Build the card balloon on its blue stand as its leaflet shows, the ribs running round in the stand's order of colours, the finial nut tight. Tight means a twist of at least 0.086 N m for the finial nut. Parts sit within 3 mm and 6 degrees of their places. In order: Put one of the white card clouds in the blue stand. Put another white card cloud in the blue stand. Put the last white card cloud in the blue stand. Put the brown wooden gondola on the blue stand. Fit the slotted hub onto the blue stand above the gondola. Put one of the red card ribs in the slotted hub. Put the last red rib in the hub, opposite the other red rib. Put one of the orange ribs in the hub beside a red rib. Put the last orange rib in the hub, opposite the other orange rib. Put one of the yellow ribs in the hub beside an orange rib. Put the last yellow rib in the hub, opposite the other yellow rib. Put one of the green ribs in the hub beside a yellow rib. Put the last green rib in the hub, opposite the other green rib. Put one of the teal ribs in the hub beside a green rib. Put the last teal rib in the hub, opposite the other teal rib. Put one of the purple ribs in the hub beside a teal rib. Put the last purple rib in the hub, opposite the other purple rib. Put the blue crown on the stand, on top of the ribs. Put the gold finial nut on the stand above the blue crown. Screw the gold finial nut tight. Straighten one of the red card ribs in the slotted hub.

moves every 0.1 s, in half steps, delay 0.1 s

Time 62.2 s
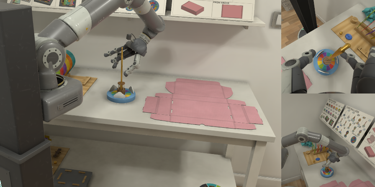C524 R482626605444574462436491576079t500447676i530625657m500550678r470625657e481530553

R437438452511436495500
R435458456508434497500
R431480465503432498500
R427496478499432498500
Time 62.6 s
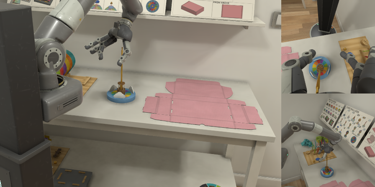C524 R469612594470580448408489536080t500447676i530625657m500550678r470625657e467511546

R423510487496432498500
R422518492496432498500
R421524495498432497500
R421526495498432497500
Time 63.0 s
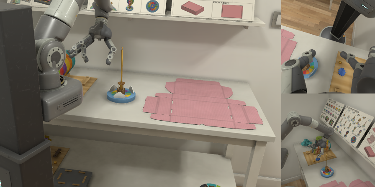C524 R453614590501580440402490485080t500447676i530625657m500550678r470625657e455506548

R423526494498432497500
R424528496498434497500
R423530494498434497500
R423530494500434496500
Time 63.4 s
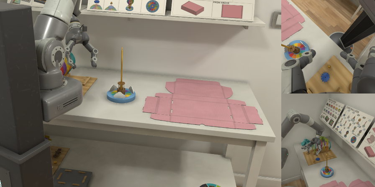C524 R437620589534578448422492438080t500447676i530625657m500550678r470625657e443505553

R424530496500434496500
R424530496500432496500
R424530496502432496500
R425530498502434496500
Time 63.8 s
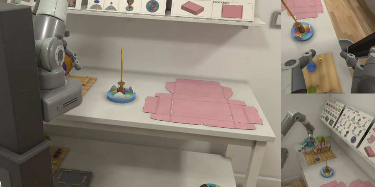C524 R421626589558576471463493407080t500447676i530625657m500550678r470625657e429506556

R426532499502434496500
R427534504502432496500
R428534505502432496500
R429534507503434498500e454514505
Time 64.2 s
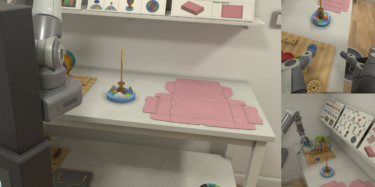C524 R404634590567574506514495401080t500447676i530625657m500550678r470625657e416508557

R429536511503434498500e457516506
R431536515503434498500e455514504
R434536515503438498500e460514504
R439534515504442500500e464514504
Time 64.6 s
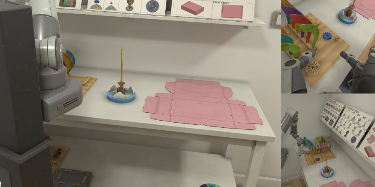C524 R388642593558572539560495420080t500447676i530625657m500550678r470625657e405511558

R451530512504450500500e473512503
R461526510503460501500
R472524508503472501500
R481520507503480501500
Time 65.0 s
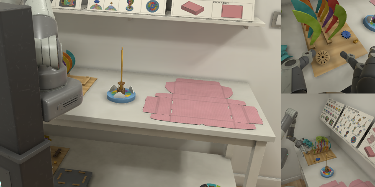C524 R376649596539570560586496449080t500447676i530625657m500550678r470625657e398514559

R489518505500488500500
R497514502500494500500
R498508501
hold
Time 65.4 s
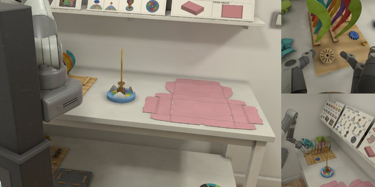C524 R373653597533569564591496458080t500447676i530625657m500550678r470625657e395517561

hold
hold
R503518501
R503536501501498502500
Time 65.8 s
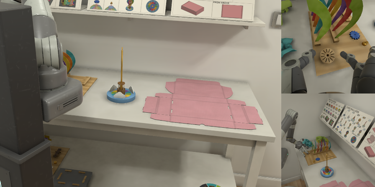C524 R373653597532569564591496458080t500447676i530625657m500550678r470625657e395517561

R501536502
R501526502
R502518499
R500512500
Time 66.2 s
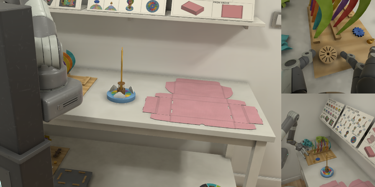C524 R373661598532569565591497459080t500447676i530625657m500550678r470625657e392523564

R500506500
R500502500
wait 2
Rt500508500m500492500
Rt500512500m500488500
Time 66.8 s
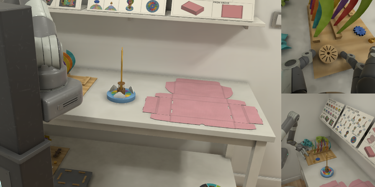C524 R373662598531569565591497459079t500447676i530625657m500550678r470625657e391525565

Rt500512500m500488500
Rt500503500m500496500
Rt500511498i500496504m500484497r500497503
Rt500517496i500493506m500474493r500493506
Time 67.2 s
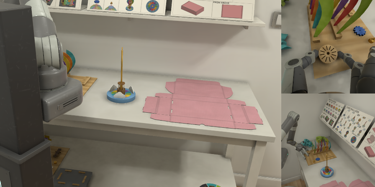C524 R373662598531569565591497459059t500457676i530625657m500539678r470624657e391525565

Rt500517496i500493506r500493506
Rt500516497i500492506m500479495r500492506
Rt500513498i500492506m500482496r500492506
Rt500512498i500492506m500485497r500492506
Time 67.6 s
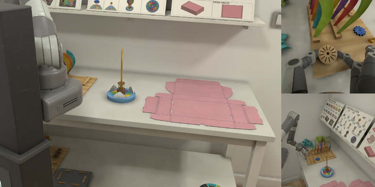C524 R373662598532569565591497459053t500459675i530616664m500536677r470616664e391525565

Rt500510498i500492505m500486497r500492505
R500490500t500509499i500492505m500488498r500492505e512494500
R500472500t500508499i500493504m500489498r500492505e519478493
R509460499501508502500i500493504r500492505
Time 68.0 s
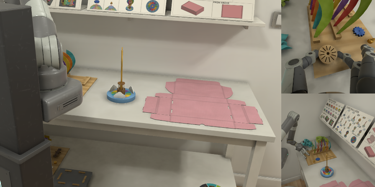C524 R373660598532569565591496459054t500459676i530606671m500537678r470609669e392524565

R517456497499520503500i500494503m500490498r500492505
R526458493498534501500t500507499i500495503r500493504
R540456492498548501500i500496502
R547452489499556503500i500496501
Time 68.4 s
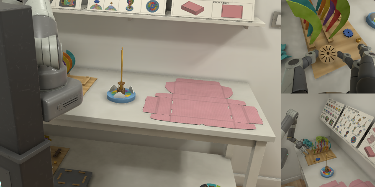C524 R378651597542570557582498442054t500459676i530600675m500537678r470600674e397517561

R554450488499562503500i500498500r500498501e536480494
R555450489501566502500i500498501e540484496
R557452493501568502500e540486496
R557454493501566502500e538486497
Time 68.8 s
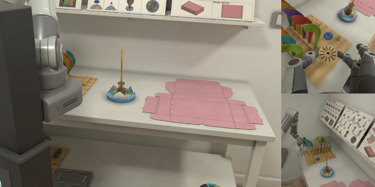C524 R390640594562571533547500412055t500459676i530596676m500537678r470598675e405512559

R559454496501566502500
R559456500501568502500
R559460503500568500500
R559462508500568500500
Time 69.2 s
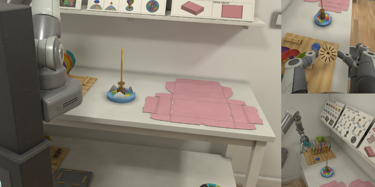C524 R403630592569573499498501400055t500459676i530595676m500537678r470598675e414509558

R559464510500568500500
R561466514498568501500e549508510
R562468515498568501500e553510509
R562468515500568500500e552510507
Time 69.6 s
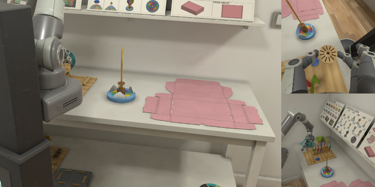C524 R415622594558573465448500415055t500459676i530595676m500537678r470598675e423509559

R562468513500568500500e550508504
R562470513498568501500
R562470513498568501500
R562468513500568500500
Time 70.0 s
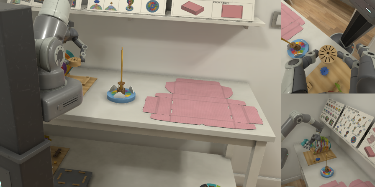C524 R428615596532574440412499453055t500459676i530595676m500537678r470598675e435511560

R562468513500568500500
R562470513500566500500
R562472513498564501500
R561474511498564501500
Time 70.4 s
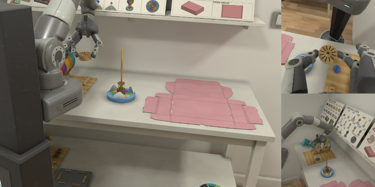C524 R441608599498574433400499503055t500459676i530595676m500537678r470598675e447512558

R561474511498566501500
R561472511498568504500
R561472511498568504500
R561474511498566504500
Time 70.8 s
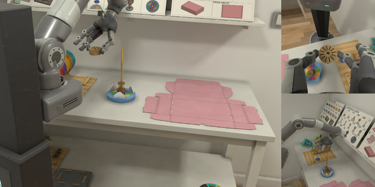C524 R454602602463572442414498552055t500459676i530595676m500537678r470598675e458513554

R561474511498568504500
R559476510499566503500
R553476509499558503500
R542480507499550503500
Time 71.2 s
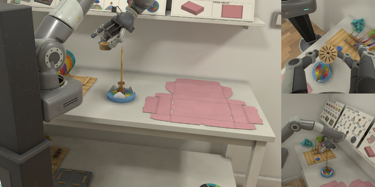C524 R467596605438571466450498587055t500459676i530595676m500537678r470598675e468512547

R535484506501540502500
R525488503501528502500
R517492504501520502500
R511496503500514500500
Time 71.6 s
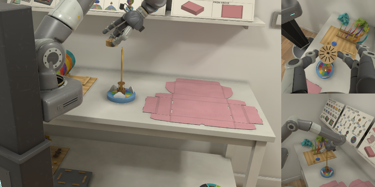C524 R473593607430569484476497597055t500459676i530595676m500537678r470598675e470510542

R507496500500510500500
R504498500
R503498501500502500500
R500500500
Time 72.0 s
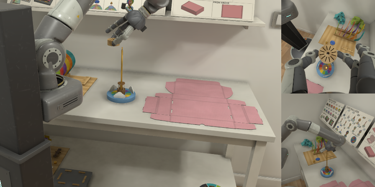C524 R475593607429569489482497598055t500459676i530595676m500537678r470598675e471509540

hold
hold
hold
R521502503500498500500
R542504507
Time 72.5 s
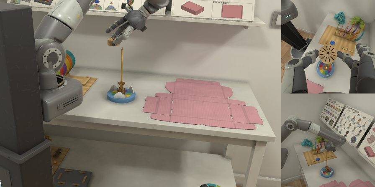C524 R475593607429569489482497598055t500459676i530595676m500537678r470598675e471509540

R545506507500496500500
R534504505
R521502503
R515502502
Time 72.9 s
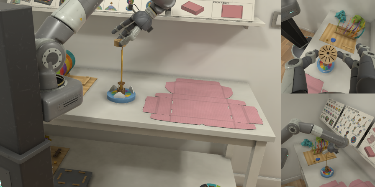C524 R483593609429569487480497598055t500459676i530595676m500537678r470598675e476514543

R508504502
R500508500
R497508499
R500510500
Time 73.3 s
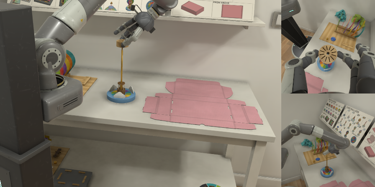C524 R485595609429569487480497598055t500459676i530595676m500537678r470598675e477516543

R502512499
R500512500
R500512500
R500512500
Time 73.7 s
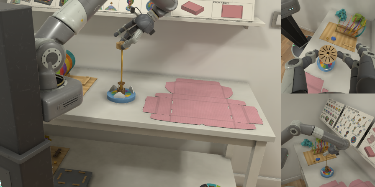C524 R485597609429569487480497598055t500459676i530595676m500537678r470598675e478517544

R500512500
R500510500
R499510498
R499510498
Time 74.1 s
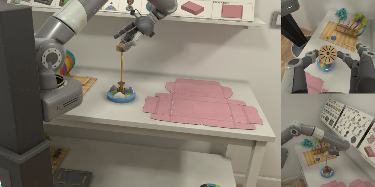C524 R485600609429569487480497598055t500459676i530595676m500537678r470598675e478518544

hold
hold
hold
R500530500
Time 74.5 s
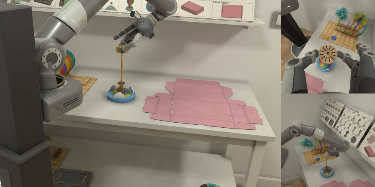C524 R485601609429569487480497598055t500459676i530595676m500537678r470598675e478518544

R500562500
R501576502
R500572500
R499572498500500500500
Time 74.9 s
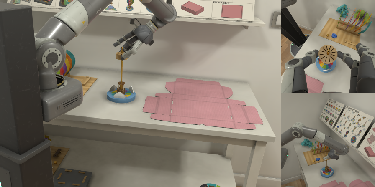C524 R485612609429569487480497598054t500459676i530595676m500537678r470598675e480522547

R502572499
R503572501
R500570500
R499562498
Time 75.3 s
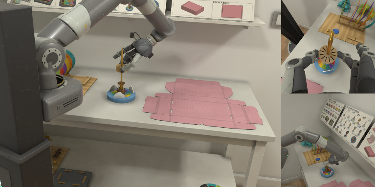C524 R485628609429569487479498598054t500459676i530595676m500537678r470598675e484530550

R500552500
R502538499e501520513
R500528500
R500520500
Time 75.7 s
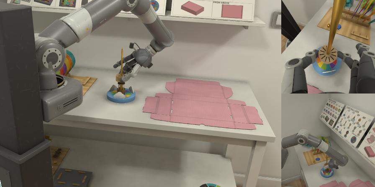C524 R485640609429569487480498598055t500459676i530595676m500537678r470598675e485536553

R500512500
R500506500
hold
R500502500
